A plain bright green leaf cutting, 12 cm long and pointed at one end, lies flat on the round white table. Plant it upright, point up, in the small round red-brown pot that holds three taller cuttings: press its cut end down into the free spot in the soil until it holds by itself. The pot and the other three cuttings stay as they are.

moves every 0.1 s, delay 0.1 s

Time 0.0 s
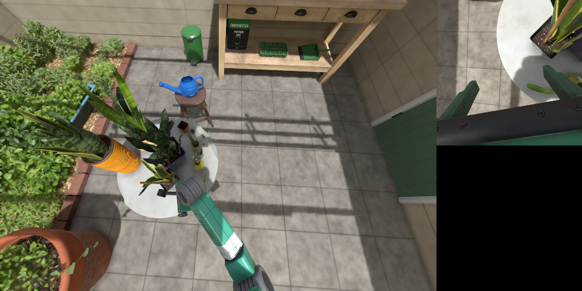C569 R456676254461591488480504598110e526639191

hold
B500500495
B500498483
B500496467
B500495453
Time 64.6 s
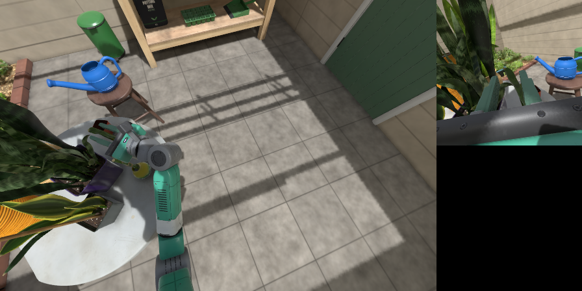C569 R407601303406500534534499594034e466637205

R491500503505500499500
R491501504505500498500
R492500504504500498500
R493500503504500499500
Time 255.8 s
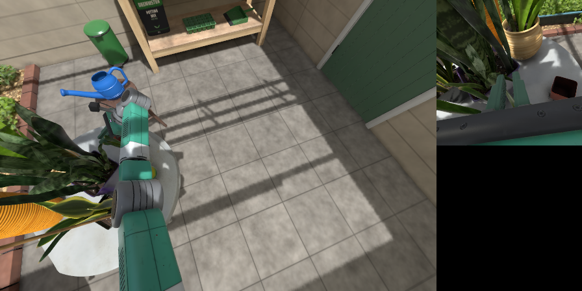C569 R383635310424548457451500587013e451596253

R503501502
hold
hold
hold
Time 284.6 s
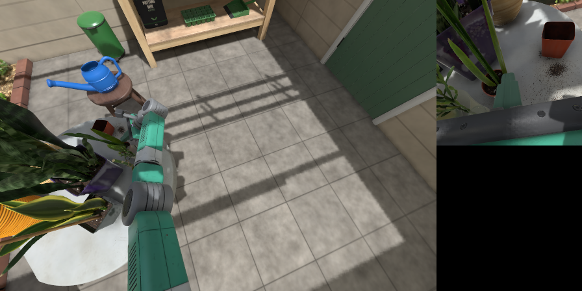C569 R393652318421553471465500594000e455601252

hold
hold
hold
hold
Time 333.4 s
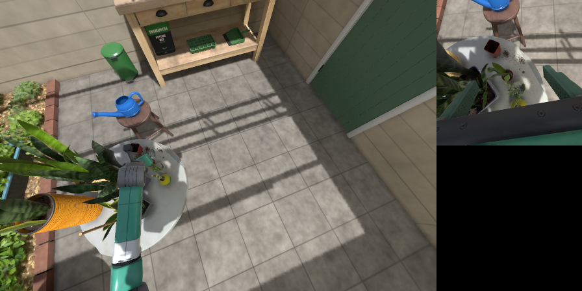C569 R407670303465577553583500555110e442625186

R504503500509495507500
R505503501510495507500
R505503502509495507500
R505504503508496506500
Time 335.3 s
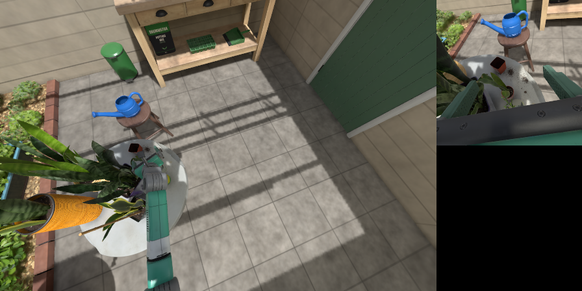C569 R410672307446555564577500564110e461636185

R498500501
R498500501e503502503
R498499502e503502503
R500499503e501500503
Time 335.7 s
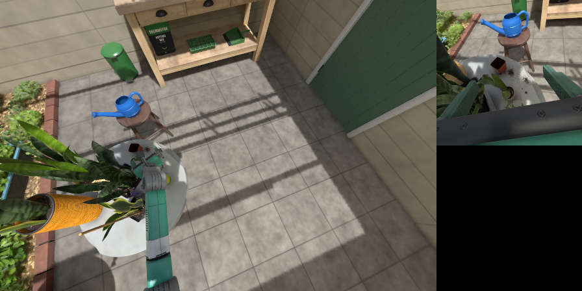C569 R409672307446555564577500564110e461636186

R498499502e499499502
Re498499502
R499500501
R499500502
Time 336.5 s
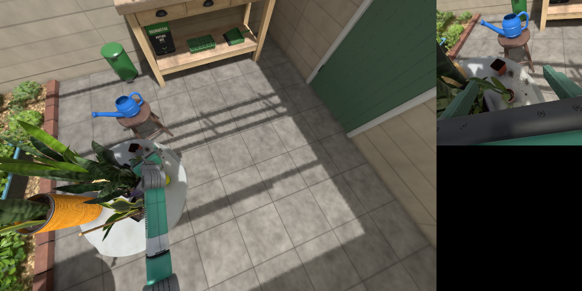C569 R408672309446555564577500564110e460636187

hold
hold
hold
hold
R501496499500499500500
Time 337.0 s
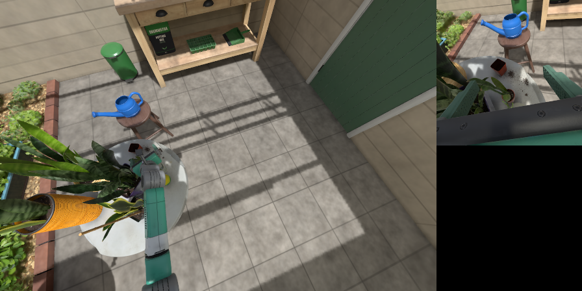C569 R408672309446555564577500564110e459636187

R501492498500498500500
R497490498499496499500
R491490499498493498500
R487493501497491497500
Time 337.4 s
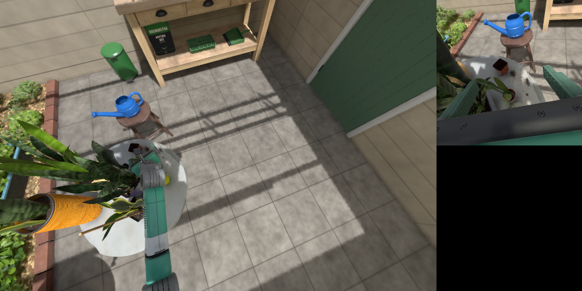C569 R407669308444556561574500568110e459636188

R485499502497490497500
R484502502497491497500
R484503502497492497500
R487503502497493497500
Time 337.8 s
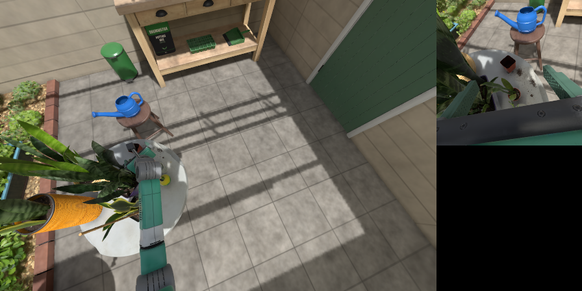C569 R401668309439561551564499577110e456634194

R490503502498494498500
R493502501499495498500
R495501500499497499500
R497501500
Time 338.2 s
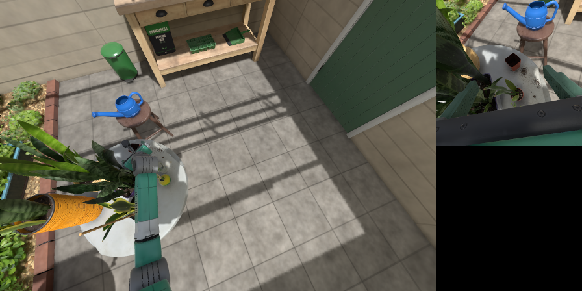C569 R396669310437564544557499582110e452631199

Re503502502
hold
hold
hold
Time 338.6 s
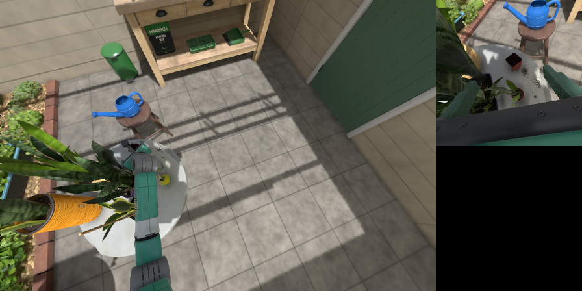C569 R396670310437564544557500582110e452631200

R500503500
R500506500
R499507501
R499507501
R499507501
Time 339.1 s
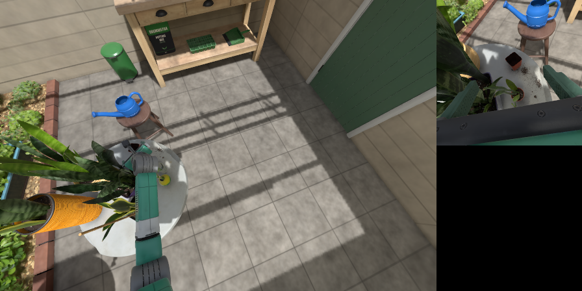C569 R396672310437564544557500582110e452631200

R500507500
R500504501
R501501502
R501500502
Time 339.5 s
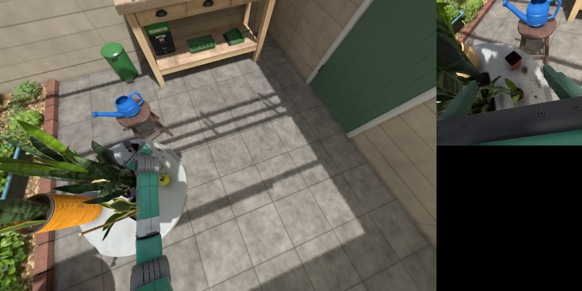C569 R396674310437564544557500582110e452631200

R501501502
R501501502
R501500502
R501500501
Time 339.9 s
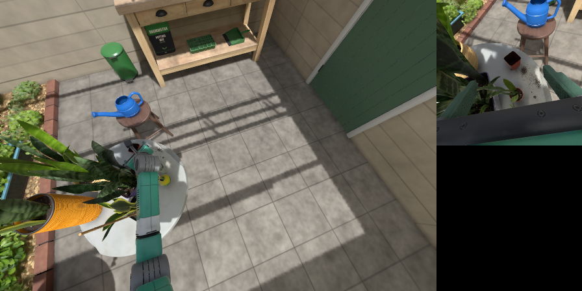C569 R396674311437564544557500582110e452631201

R502500502
R502500502
R502500502
R502500502
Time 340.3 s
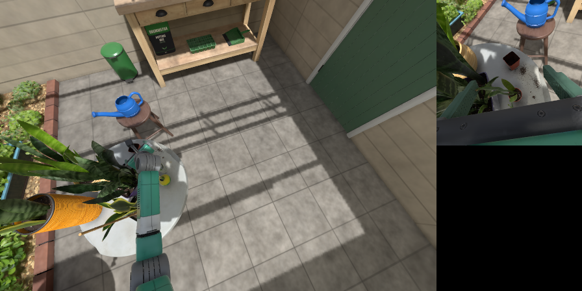C569 R397674312437564544557500582110e452630202

R502499503
R502499503
R502500502
R502500502
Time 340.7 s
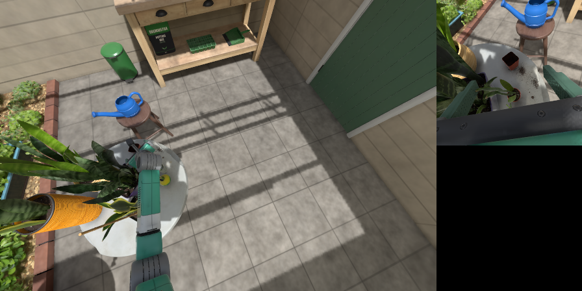C569 R398674313437564544557500582110e452630203

R502500502
R502499503
R502499502
R502499503
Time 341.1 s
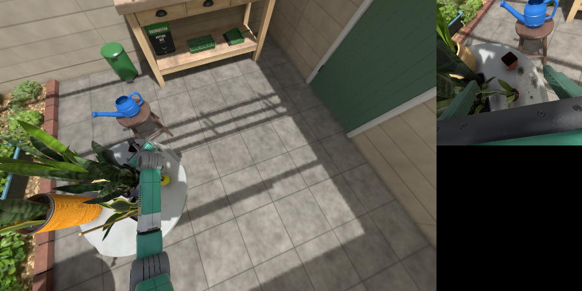C569 R399674314437564544557500582110e452630203

R502500503
R502500502
R502500501
R503500500
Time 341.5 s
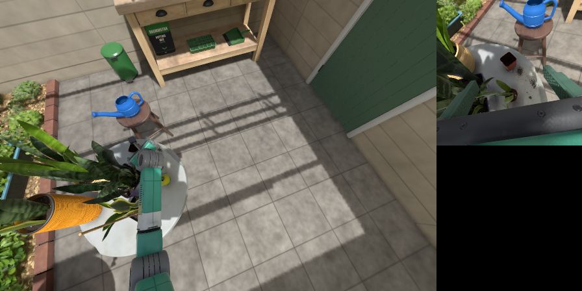C569 R399674315437564544557500582110e451630204

R503500501
R503500500
R502500501
hold
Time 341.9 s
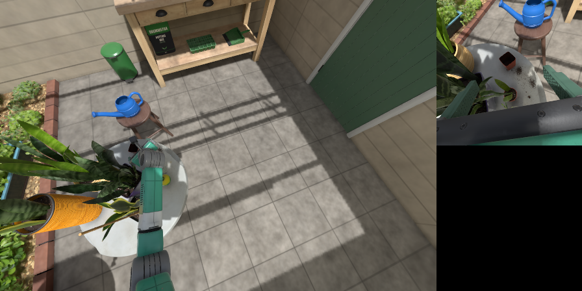C569 R401674315437564544557500582110e452630204

R500500500
hold
hold
hold
R500501497499502498500
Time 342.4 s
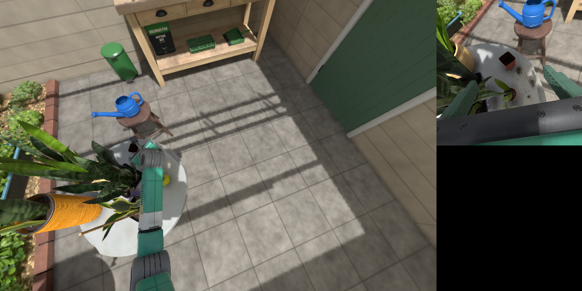C569 R401674315437564544557500582110e452630204

R500501494497505496500e499501492
R502502490495509494500
R506504489494512493500
R507505488493514493500
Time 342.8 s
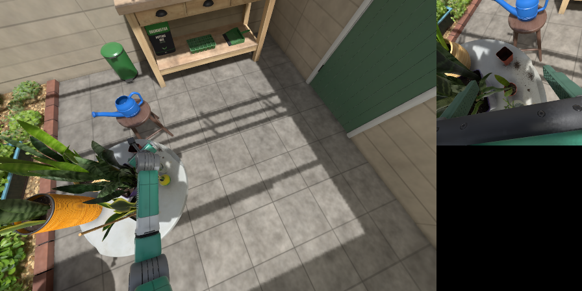C569 R402675312446570546565500576110e451630201

R508505489493514493500
R508506489492514492500e489493490
R507507490492513493500
R506507492493512494500
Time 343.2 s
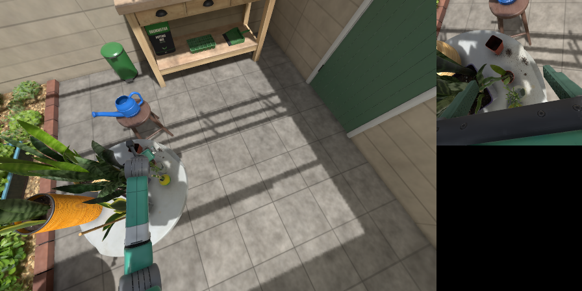C569 R405677308460579547577501564110e447628196

R505506494495509495500e484489497
R505505496496507496500e484488498
R503503497497505498500e487490499
hold
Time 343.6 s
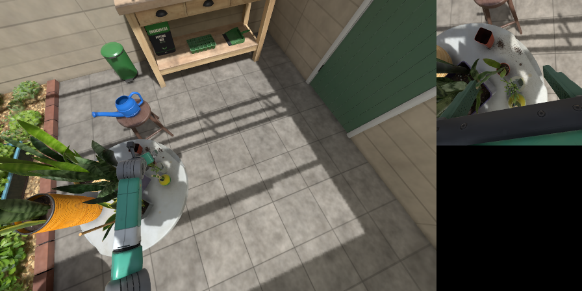C569 R407679305473585545586500551110e441624194

R500501499
hold
hold
hold
R500502500e496496501
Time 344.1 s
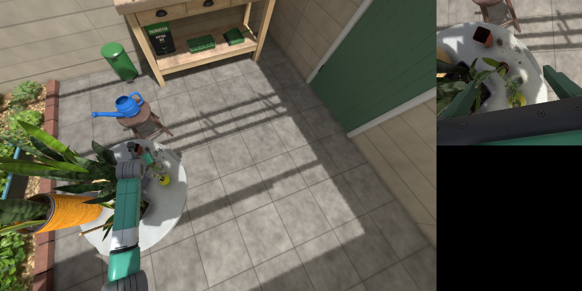C569 R407680305474585545586500550110e440623194

R500503500e493494500
R500503499e493494500
R500504499e494496500
R499502500
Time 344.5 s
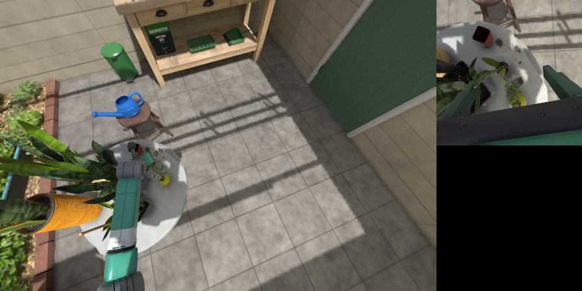C569 R407681305474585545586500550110e438621194

R499500502
R500499503
R500499503
R500499502
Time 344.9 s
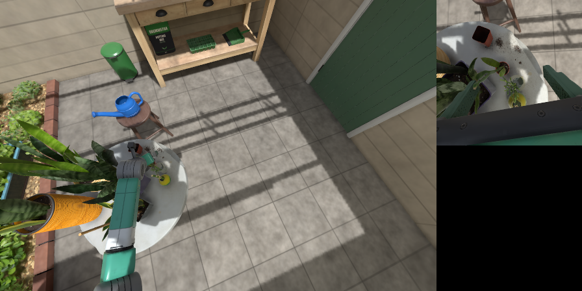C569 R407681305474585545586500551110e436620194

R500500502
R499500502
R499499502
R500500502
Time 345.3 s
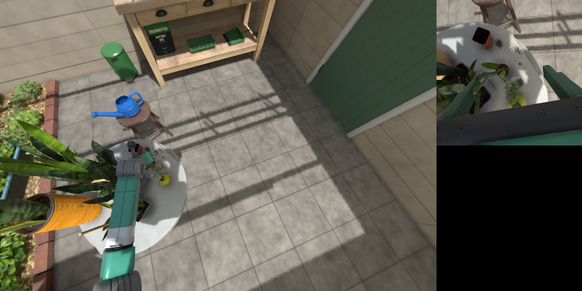C569 R407681306474585545586500550110e436620195

R499500503
hold
R499500502
R500499502
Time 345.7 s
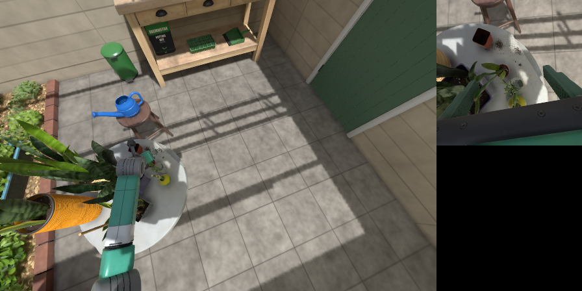C569 R406681307474585545586500551110e436619196

R500499503
hold
R499500502
R499500502
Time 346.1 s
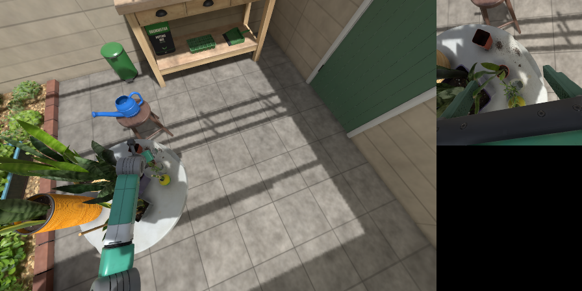C569 R406680308474585545586500550110e435619197

R499499503
R499499503
hold
R500500501
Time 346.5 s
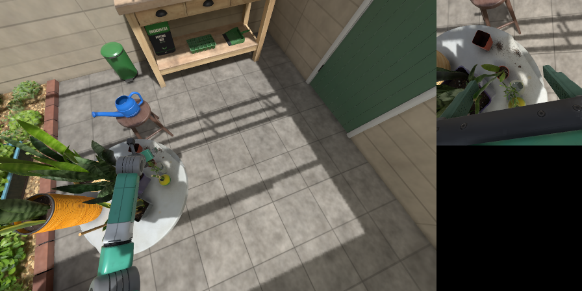C569 R406680309474585545586500550110e435618198

hold
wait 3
R500500501
hold
R500500501
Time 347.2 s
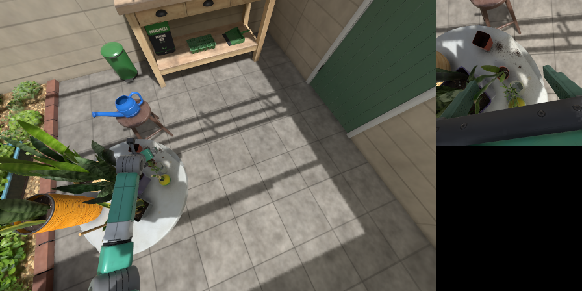C569 R406680310474585545586500550110e435618199

R500501501
hold
hold
hold
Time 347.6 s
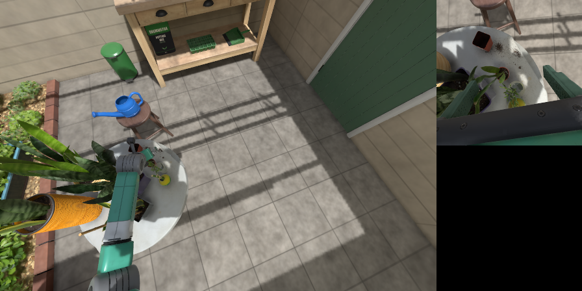C569 R406680310474585545586500550110e435618199

hold
hold
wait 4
R500500501
hold
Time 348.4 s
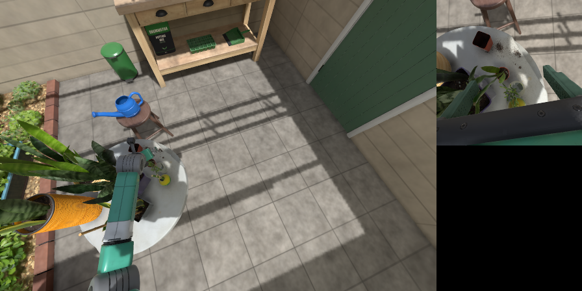C569 R406680310474585545586500551110e435618199

hold
hold
R500499499
hold
R500499500
